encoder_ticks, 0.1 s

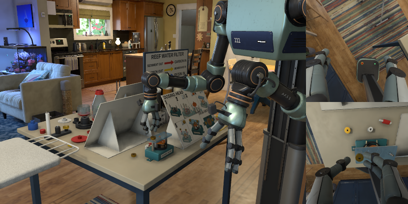R joints -4 15 103 16 -99 151, 389 -302 947, 1 0 -100, -84 -54 -1, 30, tips 0 -24 145, 12 23 147, -12 23 147. L joints -17 -1 136 -1 -100 89, 368 243 1062, 34 0 -94, 0 -100 0, 126, tips 0 75 145, 12 -74 147, -12 -74 147. Torso joints 916. Base. Camera 749 845 1386, -30 -92 -25, -95 31 1
2002,2219,3224,2227,923,3763,30,0,-24,145,12,23,147,-12,23,147,1856,2040,3601,2040,913,3066,126,0,75,145,12,-74,147,-12,-74,147,916,0,0,2048

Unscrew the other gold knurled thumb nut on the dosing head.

1986,2212,3235,2221,924,3919,30,0,-24,146,12,23,147,-12,23,146,1856,2039,3600,2039,913,3065,126,0,75,145,12,-74,147,-12,-74,147,916,0,0,2048
